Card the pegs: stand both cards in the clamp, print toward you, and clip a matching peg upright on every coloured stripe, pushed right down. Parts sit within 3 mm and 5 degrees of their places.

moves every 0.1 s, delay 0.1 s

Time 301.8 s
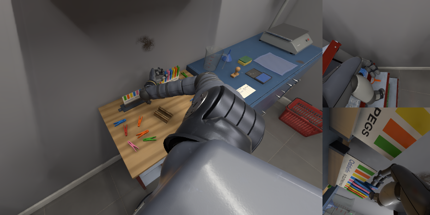C552 R507635421583506556444495583014t516532625i524560625m506562626r490543557l478542552e547593350 L348616222500600500593500464036t515479624i524428625m506427625r490460566l479461560e401573138 E442552

Rt500498500i500501500m500501500
Rt500498500i500503500m500503500
Rt500497500i500504500m500505500
Rt500493500i500508500m500508500r500499502l501499502
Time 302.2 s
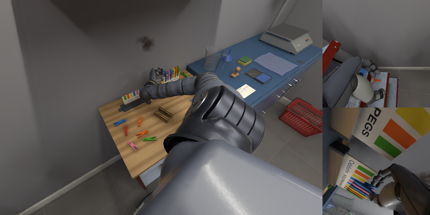C552 R507635421583506556444495583018t515530625i524562625m506564626r490542556l478542551e547593350 L348616222500600500593500464036t515479624i524428625m506427625r490460566l479461560e401573138 E442552

Rt500491499i500510500m500508500r500497503
Rr500499506l501498505
Rr500499504l500499503
Rt500499500r500500503l501498504
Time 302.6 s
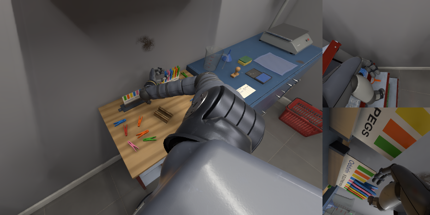C552 R507635421583506556444495583036t515521624i524572625m506572626r490540560l478540554e547593350 L348616222500600500593500464036t515479624i524428625m506427625r490460566l479461560e401573138 E442552

Rr500500502l501498503
Rr500500502l501499503
Rr500500502
Rr500500502
Rr500500502l500501501
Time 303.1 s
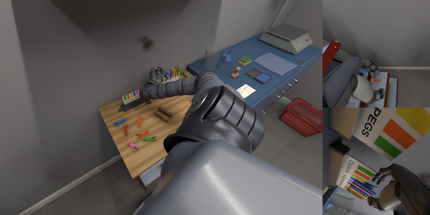C552 R507635421583506556444495583037t515521624i524573625m506573626r490540565l479539559e547593350 L348616222500600500593500464036t515479624i524428625m506427625r490460566l479461560e401573138 E442552

hold
Rr500500501
hold
Re503510493
Re505517488
R501501499e504519487
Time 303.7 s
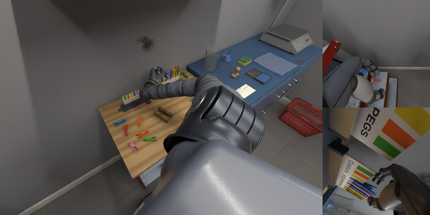C552 R507635421583506556444495583037t515521624i524573625m506573626r490540566l479539559e547595349 L348616222500600500593500464036t515479624i524428625m506427625r490460566l479461560e402573138 E442552

Re503519486
Re502519485
Re501520484
Re499521483
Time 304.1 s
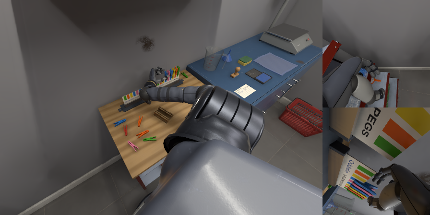C552 R507635421583506556444495583037t515521624i524573625m506573626r490540566l479539559e548603343 L348616222500600500593500464036t515479624i524428625m506427625r490460566l479461560e401573138 E442552

Re498521482
Re496520481
Re496515485
hold
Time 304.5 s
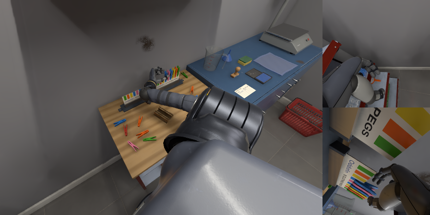C552 R507635421583506556444495583037t515521624i524573625m506573626r490540566l479539559e548612335 L348616222500600500593500464036t515479624i524428625m506427625r490460566l479461560e401573138 E442552

hold
hold
R491493494
R485484486
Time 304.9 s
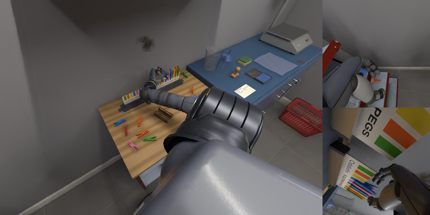C552 R507635421583506556444495583037t515521624i524573625m506573626r490540566l479539559e547614333 L348616222500600500593500464036t515479624i524428625m506427625r490460566l479461560e401573138 E442552

R494478476
R511476469499500500500
R531479471492498502500
R546485479485496504500
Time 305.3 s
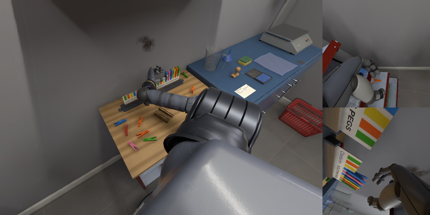C552 R507626410582508557443496582037t515521624i524573625m506573626r490540566l479539559e552613332 L348616222500600500593500464036t515479624i524428625m506427625r490460566l479461560e402573138 E442552

R551492489479495505500
R551498496476494507500
R550500497475495508500
R551501495474496509500
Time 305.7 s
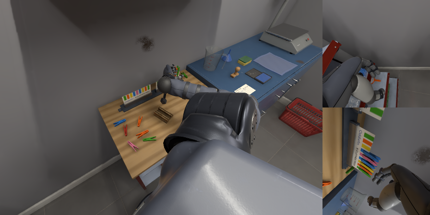C552 R528624405575534557436517575037t515521624i524573625m506573626r490540566l479539559e577600327 L348616222500600500593500464036t515479624i524428625m506427625r490460566l479461560e401573138 E442552

R554500493474496511500
R556499492475497513500e524497462
R556500490476498515500e513507465
R554503488477498517500e506510472
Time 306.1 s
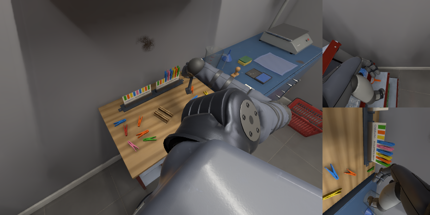C552 R552626401563565542427531561037t515521624i524573625m506573626r490540566l479539559e592593312 L348616222500600500593500464036t515479624i524428625m506427625r490460566l479461560e401573138 E442552

R550507487477497519500e504505481
R545510487478496522500
R541515486479495524500
R537522486481494525500
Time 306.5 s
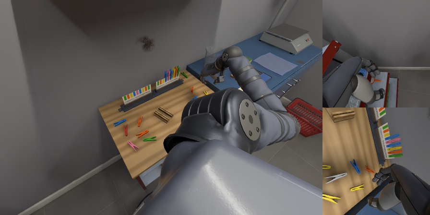C552 R573630395537591517415525547037t515521624i524573625m506573626r490540566l479539559e594595303 L348616222500600500593500464036t515479624i524428625m506427625r490460566l479461560e402573138 E442552

R531529486483494525500
R527537487485494523500
R523542489490495516500
R520543493495498507500
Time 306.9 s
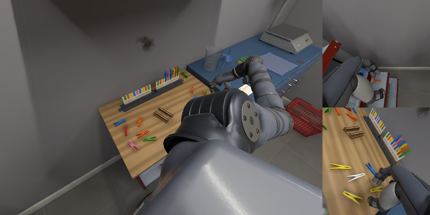C552 R584645388501600496406502535037t515521624i524573625m506573626r490540566l479539559e592596307 L348616222500600500593500464036t515479624i524428625m506427625r490460566l479461560e401573138 E442552

R514538495
R507527498500500500500
R502515499
R500506499
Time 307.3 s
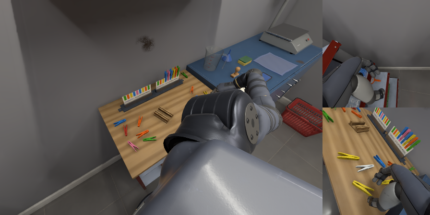C552 R589659386497600493406499534037t515521624i524573625m506573626r490540566l479539559e588598312 L348616222500600500593500464036t515479624i524428625m506427625r490460566l479461560e401573138 E442552

hold
R501500500
hold
Rt500501500i500499500m500498500
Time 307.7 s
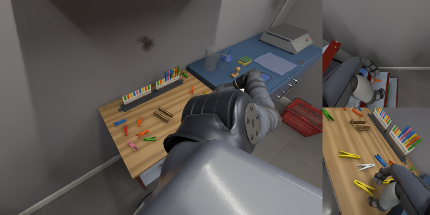C552 R589660386497600493406500534037t515521624i524573625m506573626r490540566l479539559e588599313 L348616222500600500593500464036t515479624i524428625m506427625r490460566l479461560e401573138 E442552

R500504501t500505500i500495500m500494500
R500510501
R500512501500499500500t500505500i500495500m500494500
R500509500t500504500i500495500m500494500
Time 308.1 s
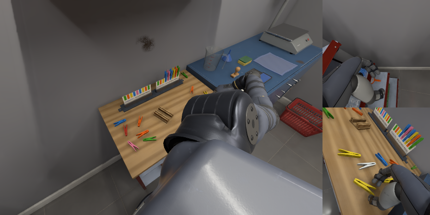C552 R589663386497600493406500534028t515525624i524568625m506567626r490540566l479539559e587599314 L348616222500600500593500464036t515479624i524428625m506427625r490460566l479461560e401573138 E442552

R499505500t500504500i500495500m500494500
R500502500t500504500i500495500m500494500
R500501500t500505500i500495500m500494500
Ri500495500m500494500
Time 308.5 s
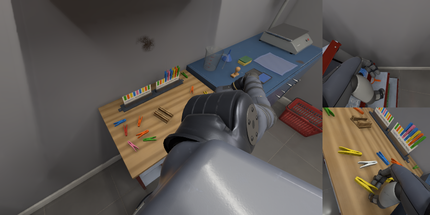C552 R589665386497600493406500533018t516529625i524563626m506561626r490540566l479539559e586600315 L348616222500600500593500464036t515479624i524428625m506427625r490460566l479461560e401573138 E442552

Rt499499500i500494500m500500499
Rt499503499i500498500m500498499
Rt501514496i499496498m499493497r500500499l500500499
Rt502525492i498492496m499488495r500500497l500500497
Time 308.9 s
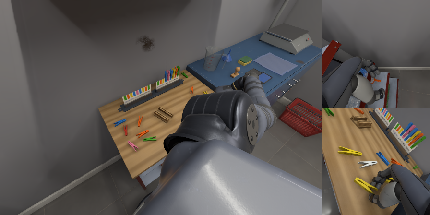C552 R589665386497600493406500533016t515528625i524559626m507560626r490540566l479539559e586600315 L348616222500600500593500464036t515479624i524428625m506427625r490460566l479461560e401573138 E442552

R498492500t503530489i497488495m499485493l501500497
R495479501t503528489r500500497
R483469504500500499500t503524490i498487495r500500497l501501498
R466465507501501498500t503518494i498488496m499490496l501501498
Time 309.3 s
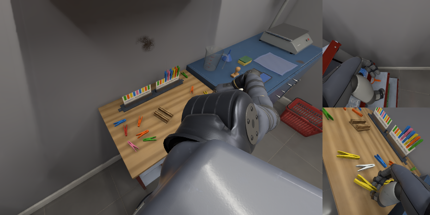C552 R587659387498600493406500533006t515536623i523558625m506555624r490540562l479539556e587599313 L348616222500600500593500464036t515479624i524428625m506427625r490460566l479461560e401573138 E442552

R458467512505503492500t502513496i498490497m499492497r500500497l500500498
R458473516510505483500t502514495l500500498
R459479517515507477500t503519493i498489496m500491495r500501497l500500498
R460481517518506475500t502517494i499491496m500492496l500501498
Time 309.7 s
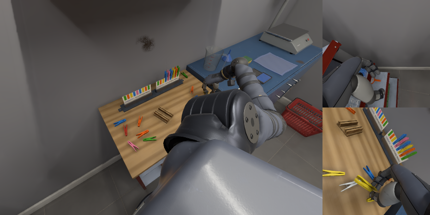C552 R571646393517599503409514539009t515534624i523558625m506556625r490540559l479540553e590600308 L348616222500600500593500464036t515479624i524428625m506427625r490460566l479461560e401573138 E442552

R458483515520505476500t502520493i499489496m500491496r500501498l500501498
R454484514521504477500t502517494i499491496m499492496r500501498
R451485514522504479500t502520492i498490496m499491495l500501499
R448485514524503482500t502517494i498491497m499492496r500501499
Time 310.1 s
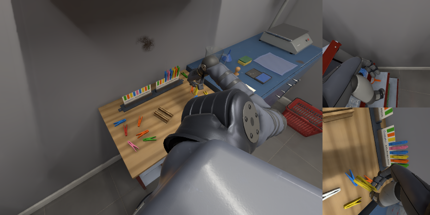C552 R553638401551581528421532553008t515534624i524558625m506556625r490541557l478541551e590599309 L348616222500600500593500464036t515479624i524428625m506427625r490460566l479461560e401573138 E442552

R447486513525503484500r499502499
R446486512525504486500
R445487509526504488500
R444488507527504489500e456519526
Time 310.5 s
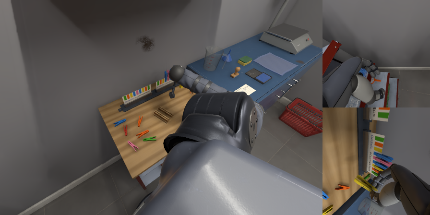C552 R530631407570552550432526568008t515534624i523558625m506556625r490543556l478542551e580602321 L348616222500600500593500464036t515479624i524428625m506427625r490460566l479461560e401573138 E442552

R444489504528506490500
R445489500529507491500
R448490500525506493500t502518494i499490496
R453493505518504495500
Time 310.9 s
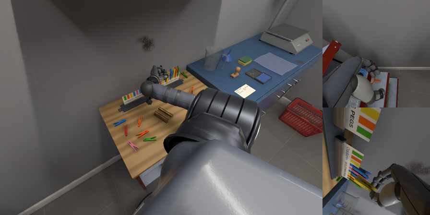C552 R506625408580518557441504581008t515534624i523558625m506556625r490543556l478542551e558612330 L348616222500600500593500464036t515479624i524428625m506427625r490460566l479461560e401573138 E442552

R468498510511502497500t502517494
R486504513t502518493
R497506511501500499500t502521492i497490496m499490495
Rt502517494i498492497m499492496
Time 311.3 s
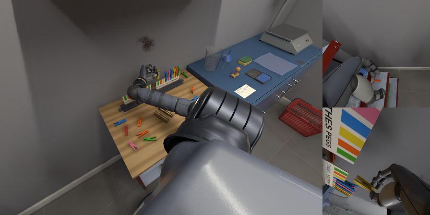C552 R495624413583507556444495583008t515533624i524557625m506556625r490543556l478542551e541616332 L348616222500600500593500464036t515479624i524428625m506427625r490460566l479461560e402573138 E442552

R501501501
hold
hold
R501500501499500500500
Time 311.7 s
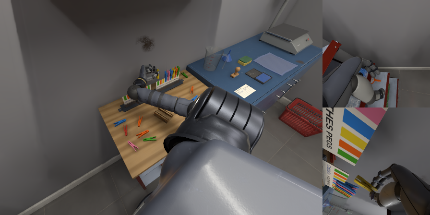C552 R495625413583507556444495583008t515534624i524558625m506556625r490543556l478542551e540617333 L348616222500600500593500464036t515479624i524428625m506427625r490460566l479461560e402573138 E442552

R506502504495500496500
R512504506492500493500
R516506509494500495500
R516507510498500498500
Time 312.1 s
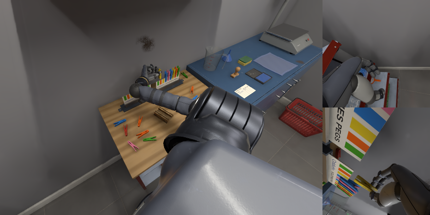C552 R498626415583506555444505583009t515534624i524558625m506556625r490543556l478542551e542615333 L348616222500600500593500464036t515479624i524428625m506427625r490460566l479461560e402573138 E442552

R512510508
R507511504
R503511501
R500511500
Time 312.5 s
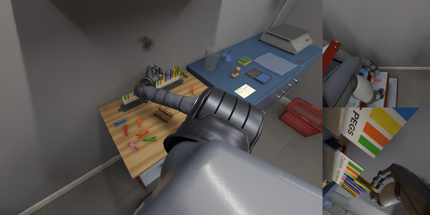C552 R503630418583505555445506583009t515534624i524558625m506556625r490543556l478542551e545615333 L348616222500600500593500464036t515479624i524428625m506427625r490460566l479461560e401573138 E442552

R499509500
R500506500
R500503500
hold
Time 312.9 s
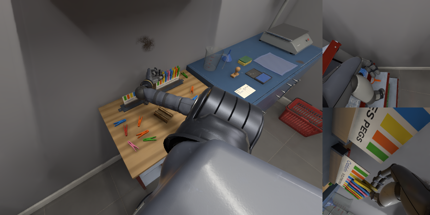C552 R503634418583505555445506583009t515534624i524558625m506556625r490543556l478542551e544616333 L348616222500600500593500464036t515479624i524428625m506427625r490460566l479461560e401573138 E442552

hold
R500499500t502515495m500494497
Rt501512496i499493497m500495498
R501501500t501510497i499494498m500496498
R501503500t501510497
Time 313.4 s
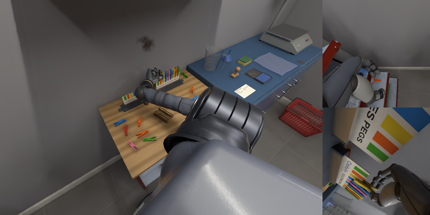C552 R502634418583505555444506583010t515533624i524558625m506557625r490543556l478542551e544616333 L348616222500600500593500464036t515479624i524428625m506427625r490460566l479461560e401573138 E442552

R500504500t501510497i499495498m500495498
R500504500t501510497m500495498
Ri499495498
Rt500510498
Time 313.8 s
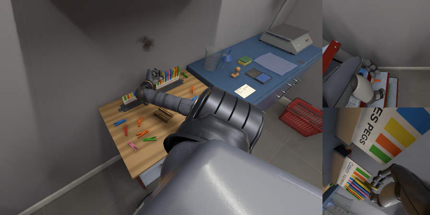C552 R503635418583505555445506583013t516530624i524559625m507558626r490543556l478542551e544616332 L348616222500600500593500464036t515479624i524428625m506427625r490460566l479461560e401573138 E442552

hold
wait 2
R500500500t500506498i499498499m500498499
Rt500500499i500499500m500499500
R500499500t500498500i500501500m500501500
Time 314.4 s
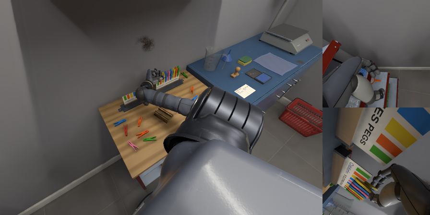C552 R503635418583505555444506583014t516530625i524559625m507558626r490543556l478542551e544616332 L348616222500600500593500464036t515479624i524428625m506427625r490460566l479461560e401573138 E442552

R499498499t500497500i500503500m500503500
R492492494t500497500i500504500m500504500
R485486487t500494500i500508500m500511500r500499502l500499501
R488482474t500493500i500511500m500512499r501496503l501497503e502501498
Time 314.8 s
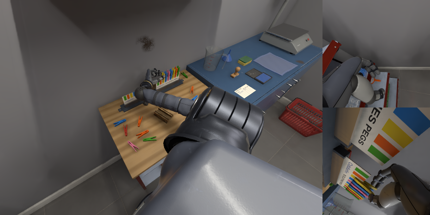C552 R501634417583505555445506583020t516527625i524562625m507561626r490543556l478542551e543616332 L348616222500600500593500464036t515479624i524428625m506427625r490460566l479461560e401573138 E442552

R494482463499499502500t500495500r500499505l500499504
R493491458493494510500r500499504l500499503
R489501457485488520500r500501505l500501504
R486508462480485524500l501499504
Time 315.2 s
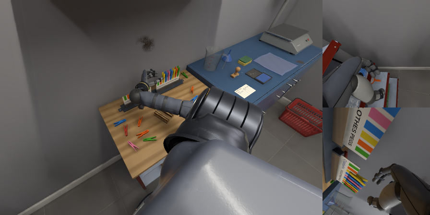C552 R496628403580514558440506580037t515520625i524572625m507573625r490541560l478540555e547617329 L348616222500600500593500464036t515479624i524428625m506427625r490460566l479461560e402573138 E442552

R485512467478485524500t500501500r500501503l501499504
R485513471476484523500r500500502e525497488
R486513473475484521500
R486513475473484519500r500499501
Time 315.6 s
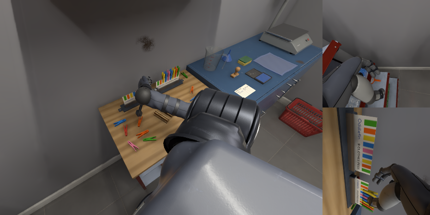C552 R489634388552558562422504562037t515521625i524573625m507573625r490541565l479539559e558618322 L348616222500600500593500464036t515479624i524428625m506427625r490460566l479461560e402573138 E442552

R486514476472484518500r500499501
R486514476471483516500
R485515475469483514500
R484517475468483511500
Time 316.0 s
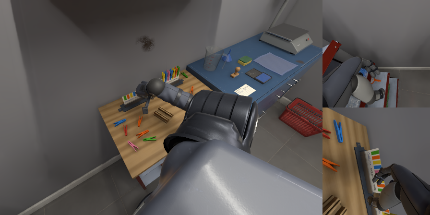C552 R481641376519590540408502539037t516521625i524573625m507573625r490540566l479539559e567614320 L348616222500600500593500464036t515479624i524428625m506427625r490460566l479461560e401573138 E442552

R483521475470484509500
R484526478476488507500
R486530481484491504500
R491527487492495502500
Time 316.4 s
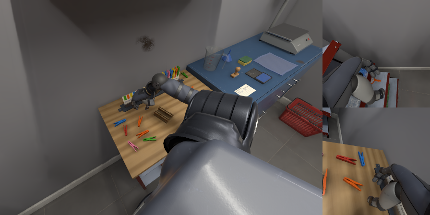C552 R473651363501600501401501516037t516521625i524573625m507573625r490540566l479539559e566612324 L348616222500600500593500464036t515479624i524428625m506427625r490460566l479461560e401573138 E442552

R497520494
R500511498
hold
hold
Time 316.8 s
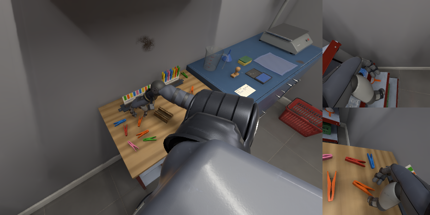C552 R471659360499600493401500512037t515521625i524573625m507573625r490540566l479539559e564614323 L348616222500600500593500464036t515479624i524428625m506427625r490460566l479461560e401573138 E442552

hold
R500507501t499505500i500497500m500496500
R500513501t499506500i500496500m500495500
R500511500i500496500m500495500
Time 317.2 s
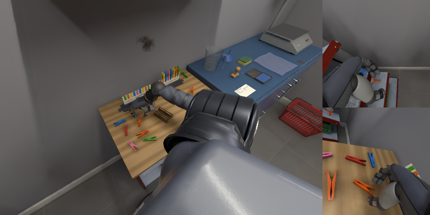C552 R471662360499600493401500512033t515523625i524571625m507571625r490540566l479539559e564615323 L348616222500600500593500464036t515479624i524428625m506427625r490460566l479461560e401573138 E442552

R500507500t500505500i500496500m500495500
R500504500t500505500i500496500m500495500
R500502500t500505500i500496500m500495500
Rt500505500i500496500m500495500
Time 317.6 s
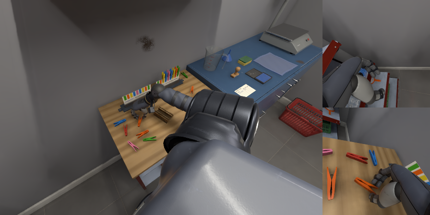C552 R471665360499600493401500512021t515530625i524566625m507565625r490540566l479539559e563616322 L348616222500600500593500464036t515479624i524428625m506427625r490460566l479461560e401573138 E442552

Rt500505500i500496500m500495500
Rt500500499i500496500m499500500
Rt500500499i500496500
Rt500507498i499499500m500496499
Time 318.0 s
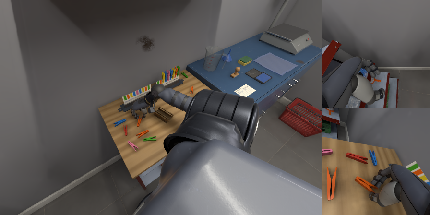C552 R471665360499600494401500512017t515531625i524562625m506563626r490540566l479539559e563616322 L348616222500600500593500464036t515479624i524428625m506427625r490460566l479461560e401573138 E442552

R501498501t502519495i499495498m500491497r500500498l500501498
R501486502t503528490i498491496m500487495r500500497l501500497
R502471506500500499500t503528488i498487495m499486493l501500497
R507461519503502496500t503526489m499486493r500500497l501501497e502486517
